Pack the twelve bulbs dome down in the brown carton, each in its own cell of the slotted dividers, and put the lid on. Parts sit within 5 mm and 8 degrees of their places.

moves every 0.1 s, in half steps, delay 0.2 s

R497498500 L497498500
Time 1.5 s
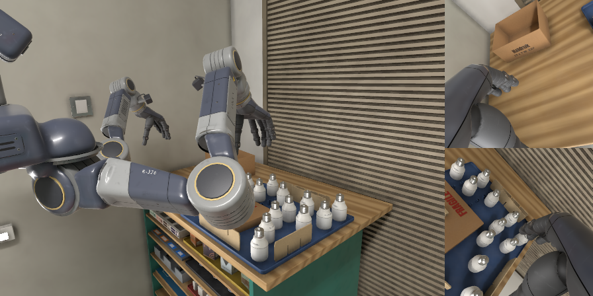C515 R514548437500600500563500578096t515488623i521606624m504606625r487607622l472604602e496545355 L432561532500600500437500422096t515512623i521394624m504394625r487393622l472396602e417557454

hold
L496500499i501500500r500511501l500502501
R496498499 L496500499i502500500m501500500r500542494l502524507
Li502500500m502500500r502563467l506554496
Lr503550448l507560468
Ll505537455
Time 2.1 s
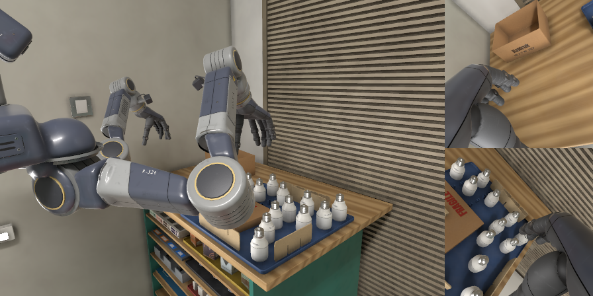C515 R514548437500600500563500578096t515488623i521606624m504606625r487607622l472604602e496545355 L432561532500600500437500422096t515512623i523395624m505394625r488439612l474425609e417557454

Ll501510466
Ll500500486
Lr500499495l500499494
R497494500 L497494500
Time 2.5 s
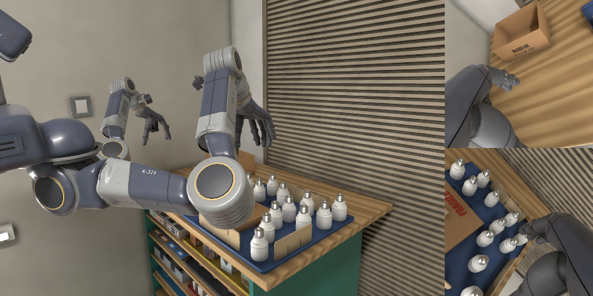C515 R514548437500600500563500578096t515488623i521606624m504606625r487607622l472604602e496545355 L432561532500600500437500422096t515512623i523394624m506394625r490461570l478462563e417557454

R497484500e501486501 L497484500e500484500
R496468499e500470500 L496470499e500470500
R496456499e500460503 L496456499e500460503
R496452499e502458504 L496452499e500458506
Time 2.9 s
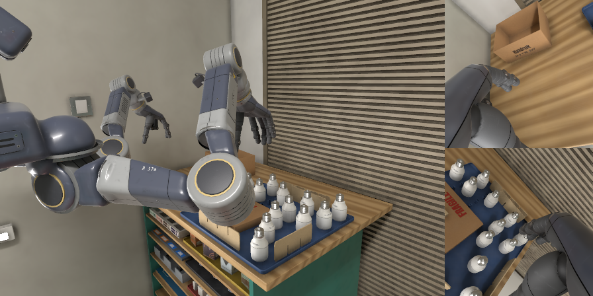C515 R514544437500600500563500578096t515488623i521606624m504606625r487607622l472604602e496542355 L432558532500600500437500422096t515512623i523394624m506394625r490460566l479461560e417553454

R497454500e502460504 L497456500e500460503
R497460500e502462504 L497460500e499462501
R497458500e500460503 L497458500e500460500
R496460499e501462501 L496462499e500462500
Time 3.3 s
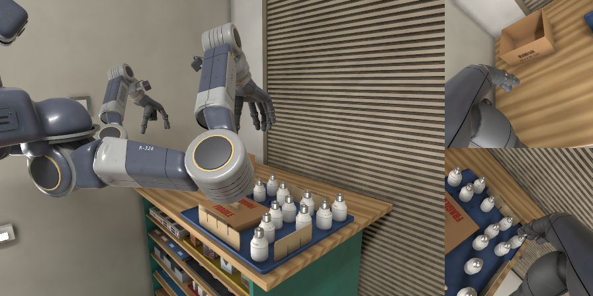C515 R514535437500600500563500578096t515488623i521606624m504606625r487607622l472604602e496533356 L432548532500600500437500422096t515512623i523394624m506394625r490460566l479461560e417544455

R496460499e501462501 L496462499e500462500
R496458499e501460501 L497460500e500460500
R497458500e501460501 L497458500e499460501
R497460500e500460500 L496458499e500460500
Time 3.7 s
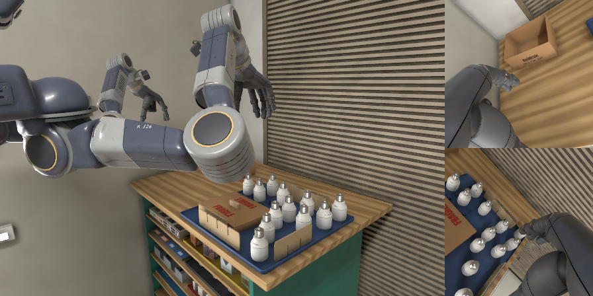C515 R514526437500600500563500578096t515488623i521606624m504606625r487607622l472604602e496524356 L432539532500600500437500422096t515512623i523394624m506394625r490460566l479461560e417535455

R496466502e500464500 L496466499e500464500
R496476499e500476500 L497478500e500476497
R496490499e500488500
Re500498500
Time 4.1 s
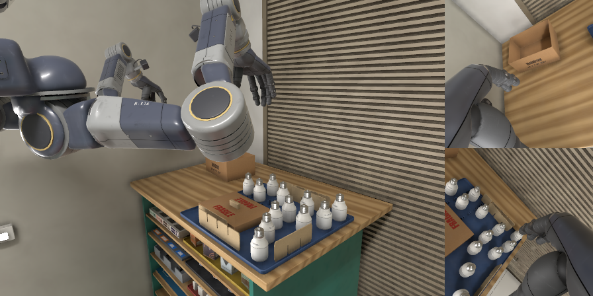C515 R514519437500600500563500578096t515488623i521606624m504606625r487607622l472604602e496516355 L432532532500600500437500422096t515512623i523394624m506394625r490460566l479461560e417528454

hold
hold
L496498499
B500500499
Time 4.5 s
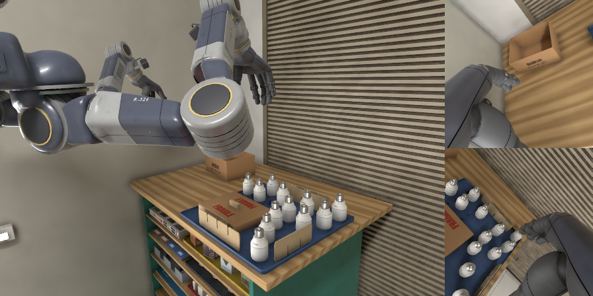C515 R514519437500600500563500578096t515488623i521606624m504606625r487607622l472604602e496516355 L432532532500600500437500422096t515512623i523394624m506394625r490460566l479461560e417528454

B502502494
B505504485
B508506475
B511508467
B514510460
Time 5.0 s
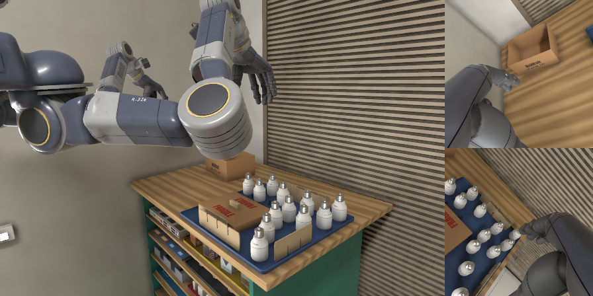C515 R515519434500600500565500576096t515488623i521606624m504606625r487607622l472604602e494516352 L436532532500600500435500424096t515512623i523394624m506394625r490460566l479461560e420528455

B517512452
B519514445
B521515438
B522516433
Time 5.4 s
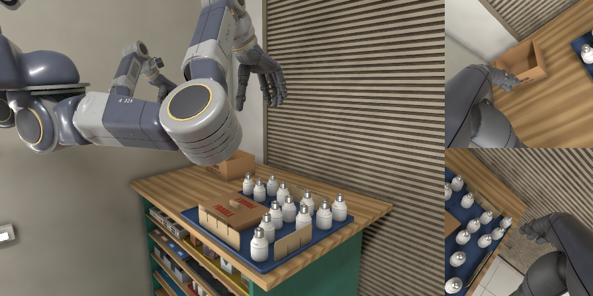C515 R520519423500600500575500566096t515488623i521606624m504606625r487607622l472604602e487516344 L454532530500600500425500433096t515512623i523394624m506394625r490460566l479461560e428528456

B524517428
B526518425
B527518422
B527518420
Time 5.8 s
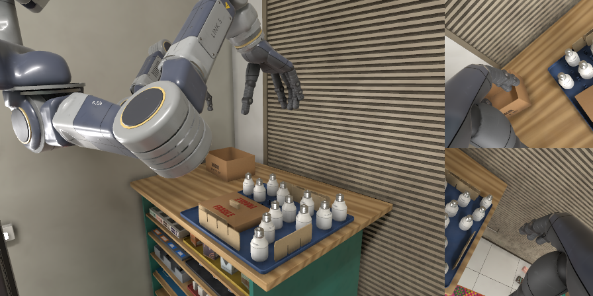C515 R523519403500600500587500549096t515488623i521606624m504606625r487607622l472604602e474516333 L481532522500600500413500451096t515512623i523394624m506394625r490460566l479461560e441528455

B528519419
B528519419
B527519421
B526518423
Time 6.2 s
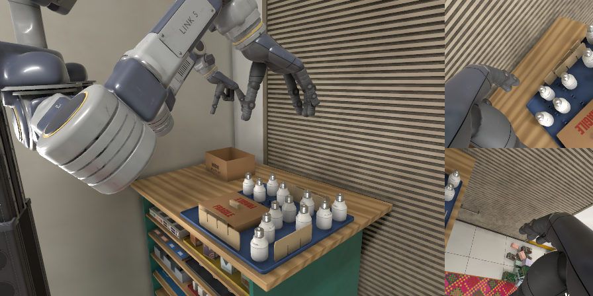C515 R522519381500600500596500527096t515488623i521606624m504606625r487607622l472604602e457516324 L511532506500600500404500473096t515512623i523394624m506394625r490460566l479461560e455528451

B525517426
B524516430
B522516435
B520515441
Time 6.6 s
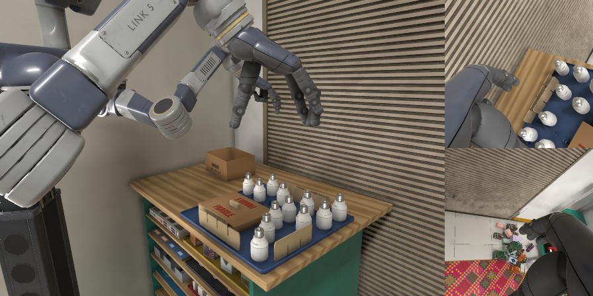C515 R516519360500600500600500504096t515488623i521606624m504606625r487607622l472604602e440516320 L534532485500600500400500496096t515512623i523394624m506394625r490460566l479461560e466528444

B518513448
B515511455
B512509463
B510507471
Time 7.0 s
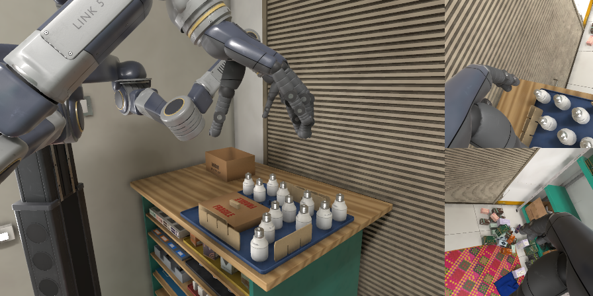C515 R508519346500600500599500486096t515488623i521606624m504606625r487607622l472604602e428516320 L548532466500600500401500514096t515512623i523394624m506394625r490460566l479461560e474528437

B507505479
B504503488
hold
hold
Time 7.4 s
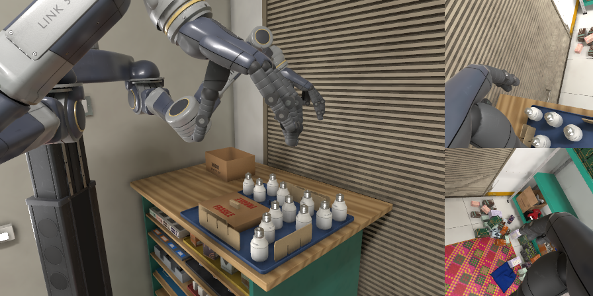C515 R504519340500600500598500478096t515488623i521606624m504606625r487607622l472604602e422516320 L553532456500600500402500522096t515512623i523394624m506394625r490460566l479461560e476528434

L490506502500496500500t500498501i500504501m500502500
L484514499500494500500t500490501i500514501m500511500
L479522497500492500500t500489501i501514501m500512500
L474526496499488499500t500487501i501511500m500512500
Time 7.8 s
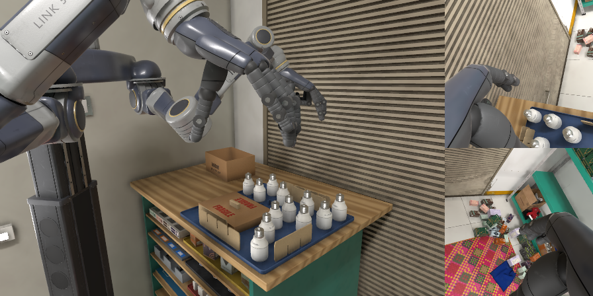C515 R504519340500600500598500478096t515488623i521606624m504606625r487607622l472604602e423516320 L552533455500600500402500520096t515511623i523398625m506395625r490460566l479461560e475529434

L471528496500486497500t500488500i500511500m500512500
L470528497501486499500t500488500i500511500m500512500
L469528496500488500500t500489500i500511500m500512500
L469528496500488500500t500489500i500512500m500512500
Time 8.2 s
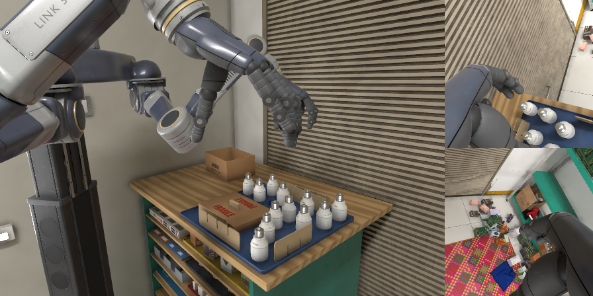C515 R504519340500600500598500478096t515488623i521606624m504606625r487607622l472604602e423516320 L547539454501600500401501511065t515494625i524415626m506412625r490460566l479461560e468537432

L471530496500486500500t500490500i500512500m500512500
L471530496499486499500t500490500i500513500m500512500
L471528496499488499500t500490500i500506500m500512500
L470528497500488500500t500490500i500507500m500505500e460528499
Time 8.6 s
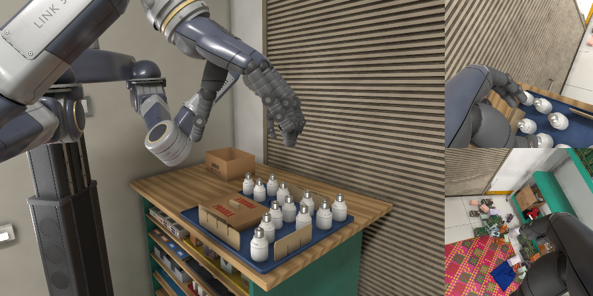C515 R504519340500600500598500478096t515488623i521606624m504606625r487607622l472604602e423516320 L540546453501600500400501501037t515481625i524430626m506428625r490460566l479461560e460545431

L470528497500486500500t500491500m500505500e459528501
L471528496501486499500t500493498i499507498m500505498r500500499l500500499e461530505
L471530496501486499500t500498500i500501500m500503500r499500500
L470530494500488500500t500494498i500503499m500502499r500500499
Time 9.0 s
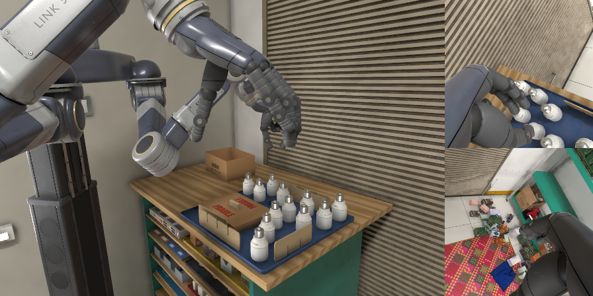C515 R504519340500600500598500478096t515488623i521606624m504606625r487607622l472604602e423516320 L534552451502600500400502491017t515469625i524439626m506437625r490460566l479461560e451551432

L470528497500488500500t501487496i499505498m500505498r500500497l501500498
L471528496500486500500t500500501i500499500m501500500r500500501l501500501
L471528496500486500500r500500501
L471530496500488500500m500497502
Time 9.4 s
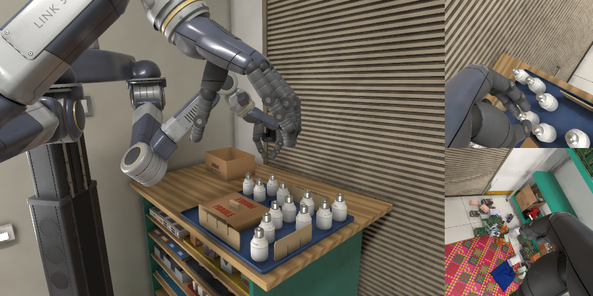C515 R504519340500600500598500478096t515488623i521606624m504606625r487607622l472604602e423516320 L528559450503600501402503481002t516460622i523444624m506442623r490460564l479461558e442559434

L470530494500488500500
L469528496500486500500t500501500
L470528497501486499500
L471528496501486499500
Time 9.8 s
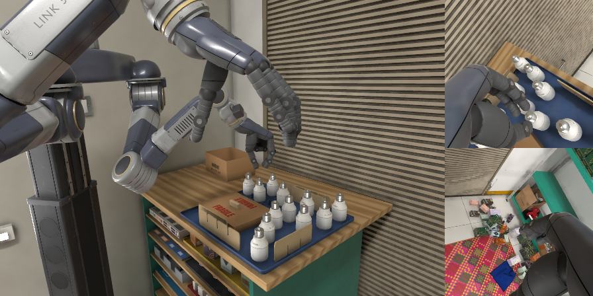C515 R504519340500600500598500478096t515488623i521606624m504606625r487607622l472604602e423516320 L522565448503600501404503471012t515467625i524440625m506439625r490460566l479461560e435565439

L471528496500488500500
L471530496500488500500
L471530496500486500500e468516520
L470528494500486500500
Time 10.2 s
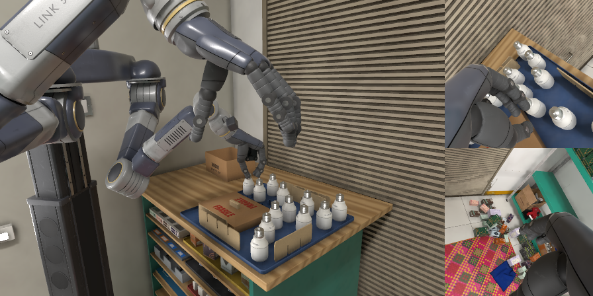C515 R504519340500600500598500478096t515488623i521606624m504606625r487607622l472604602e423516320 L516572447504600502408504462013t515467625i524440625m506439626r490460566l479461560e428571444

L470528494500488500500
L469532496500486500500
L464542495501482499500
L459556492501480499500
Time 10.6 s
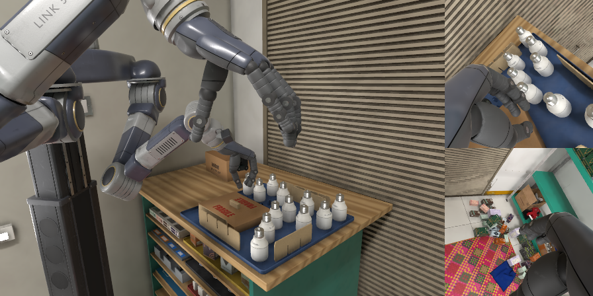C515 R504519340500600500598500478096t515488623i521606624m504606625r487607622l472604602e423516320 L510579445504600503412505453013t515467625i524440625m506439626r490460566l479461560e422574450

L463576493500484500500
L473588497500490500500e480528555
L486578501500494500500e490524544
L496558502e505522537
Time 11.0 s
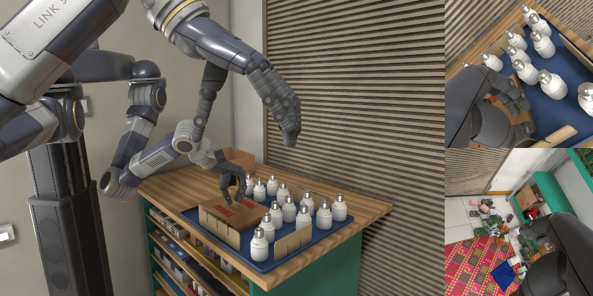C515 R504519340500600500598500478096t515488623i521606624m504606625r487607622l472604602e423516320 L502593443505600504419506442013t515467625i524440625m506439626r490460566l479461560e416581462

L500530503e510514522
L499508501
hold
hold
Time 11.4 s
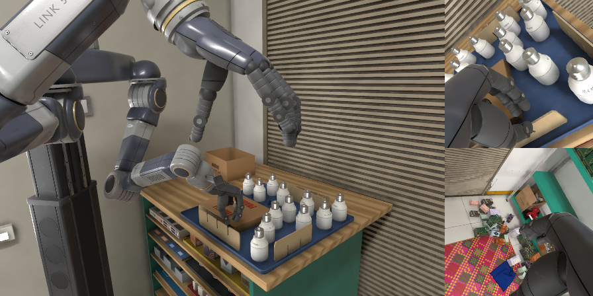C515 R504519340500600500598500478096t515488623i521606624m504606625r487607622l472604602e423516320 L501604443505600504420506440013t515467625i524440625m506439626r490460566l479461560e417584467

hold
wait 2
L497498503
L497498503
hold
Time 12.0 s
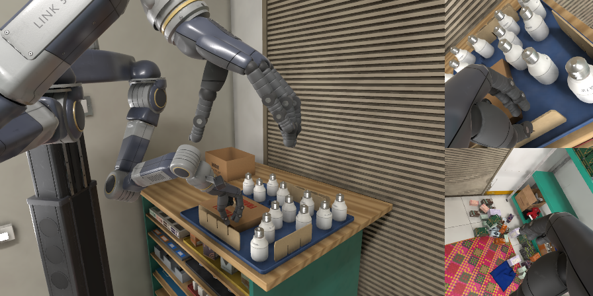C515 R504519340500600500598500478096t515488623i521606624m504606625r487607622l472604602e423516320 L501603443505600504420506440013t515467625i524440625m506439626r490460566l479461560e417584467

hold
L500518503500496500500e509508514
L501538501499494499500e518516527
L500544503e522520533
L499536504e520516532
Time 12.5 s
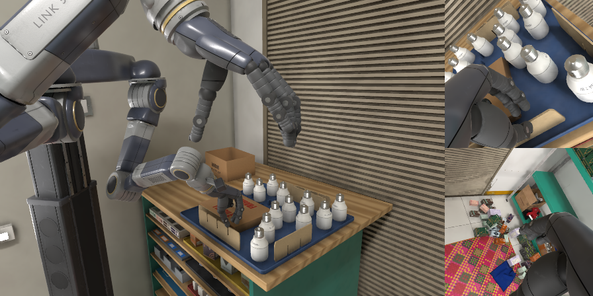C515 R504519340500600500598500478096t515488623i521606624m504606625r487607622l472604602e423516320 L501607443505600504421506439013t515467625i524440625m506439626r490460566l479461560e419586470

L499520504e514508518
Le507502504
hold
Lt500495500i500504500m500505500
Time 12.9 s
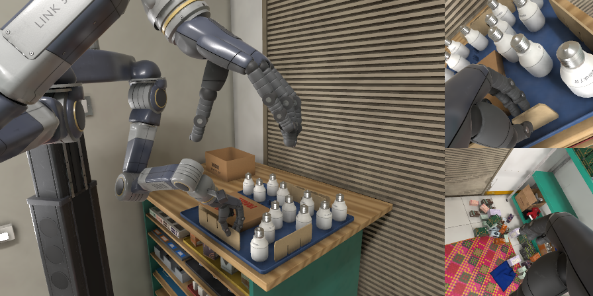C515 R504519340500600500598500478096t515488623i521606624m504606625r487607622l472604602e423516320 L502613443505600504422506438013t515467625i524440625m506439626r490460566l479461560e422588475

L499500501500500500500t500494500
Lt500494500i500505500m500506500
Lt500494500i500505500m500506500
Lt500495500i500505500m500505500
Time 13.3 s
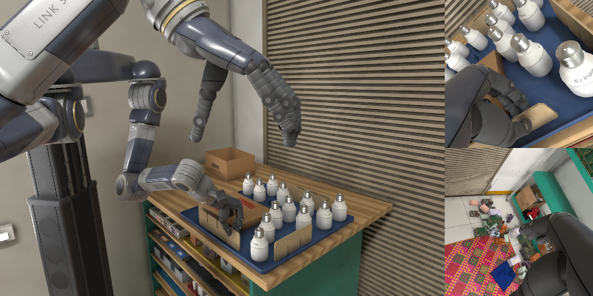C515 R504519340500600500598500478096t515488623i521606624m504606625r487607622l472604602e423516320 L502613443505600504422506438003t515462625i524444625m506444626r490460566l479461560e422588475

Lt500497499i500501500m500502499
L497496503t501490496i499502498m500504497r500500499l500500499
L499474501t501484493i498505497m499507495r500500497l500500497e511498494
L499446501t502481492i498508496m499509495e513494479
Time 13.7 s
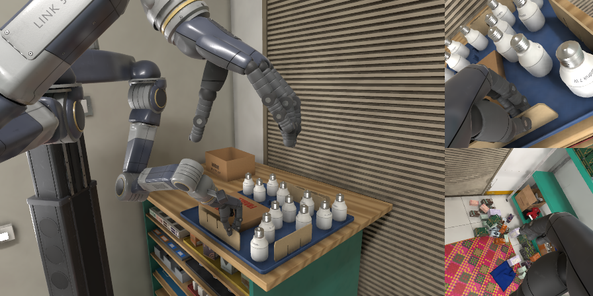C515 R504519340500600500598500478096t515488623i521606624m504606625r487607622l472604602e423516320 L501612443505600504422506438000t515460625i524446626m506446626r490460566l479461560e422588475

L499418504t501483493r500500497l501500497
L497400503m500508496r500500497l501499497e495472431
L497392506i498508497r500500497e496462421
L499398516r500500497l500500498e505462429
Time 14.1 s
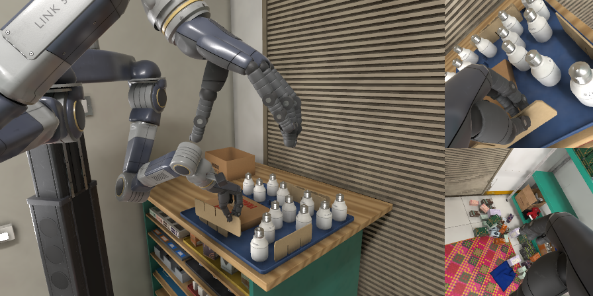C515 R504519340500600500598500478096t515488623i521606624m504606625r487607622l472604602e423516320 L501596443505600504422506438000t515459624i524446625m506446625r490460562l479461556e423585466

L505428551r500499497l500500498
L510460584500498500500
L513484606r500499498l500499498
L513496611
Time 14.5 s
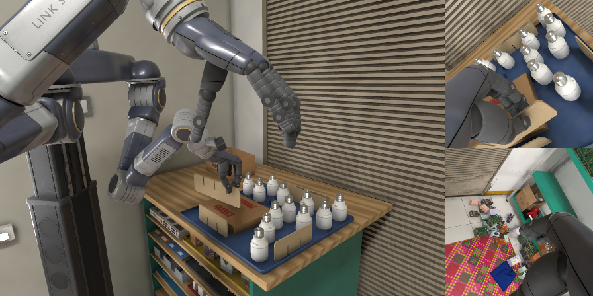C515 R504519339500600500598500478096t515488623i521606624m504606625r487607622l472604602e423516320 L503580453505600503422506438000t515459624i523445625m507447625r490460558l479460553e425581458

L511502610
L510502609500498500500r499499499l500499499e516516530
L511502610e518512525
L513502608501498499500e524510521
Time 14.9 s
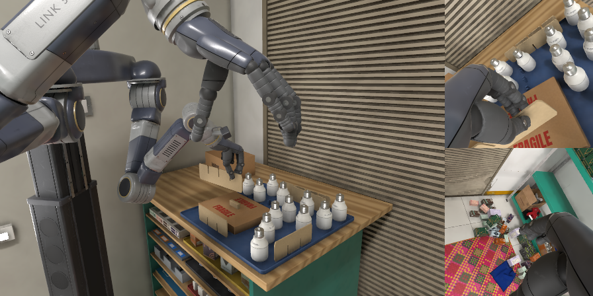C515 R504519340500600500598500478096t515488623i521606624m504606625r487607622l472604602e423516320 L506580477505600503422505437000t515459624i523445625m507447625r490459557l478459552e429586466

L513502608r500498499
L511502610501498499500
L513502611
L511500610500498500500
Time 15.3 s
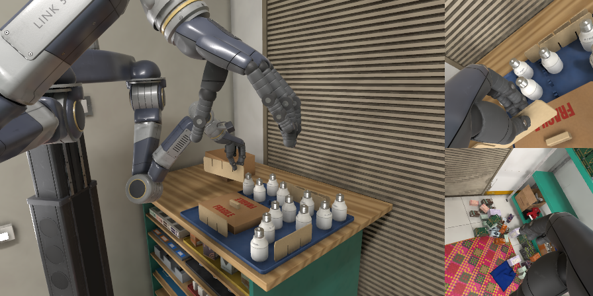C515 R504519340500600500598500478096t515488623i521606624m504606625r487607622l472604602e423516320 L509580500505600504423506436000t515459624i523445625m507447625r490457556l478458551e435588469

L513500608
L513502608501498499500
L514502610501498499500
L514502610e597476518
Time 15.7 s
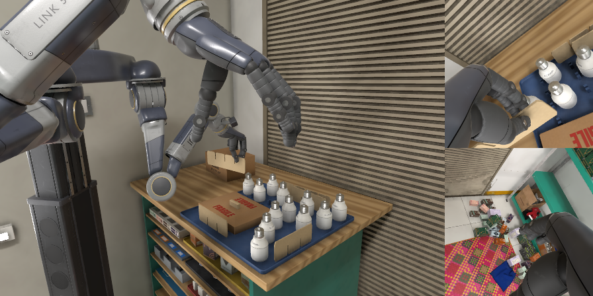C515 R504519340500600500598500478096t515488623i521606624m504606625r487607622l472604602e423516320 L512581524504600504424506435000t515459624i523445625m507447625r490457556l478458551e452585468

L514502610501498499500e594474533
L513502608e582478552
L513502608500498500500
L514502610
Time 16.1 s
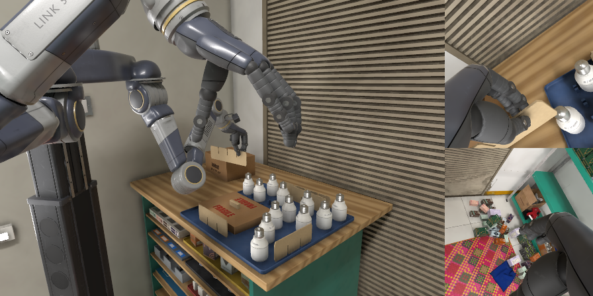C515 R504519340500600500598500478096t515488623i521606624m504606625r487607622l472604602e423516320 L515581548504600504425506435000t515459624i523445625m507447625r490457556l478458551e472580476

L514502610501498499500
L514502607
L514502607
L516502608e539460576
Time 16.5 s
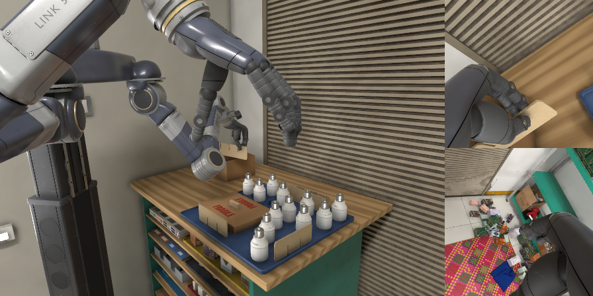C515 R504519340500600500598500478096t515488623i521606624m504606625r487607622l472604602e423516320 L518582572504600504425506434000t515459624i523445625m507447625r490457556l478458551e487573492

L515500605501498499500e532458575
L515500600e522462574
L513500584e513468563
L509500562
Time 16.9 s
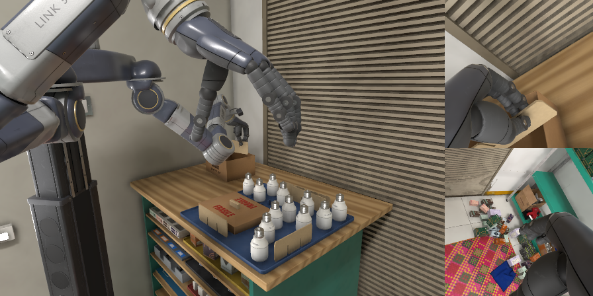C515 R504519340500600500598500478096t515488623i521606624m504606625r487607622l472604602e423516320 L521582595505600503426506433000t515459624i523445625m507447625r490457556l478458551e494565509

L507498531
L505498507
L501498499501498501500
hold
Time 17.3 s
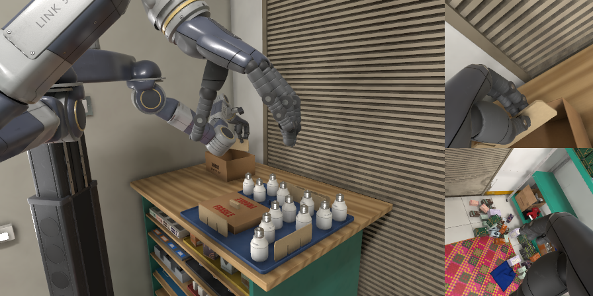C515 R504519340500600500598500478096t515488623i521606624m504606625r487607622l472604602e423516320 L522582604505600504426506433000t515459624i523445625m507447625r490457556l478458551e494561516

hold
hold
hold
L499498499
L500500497
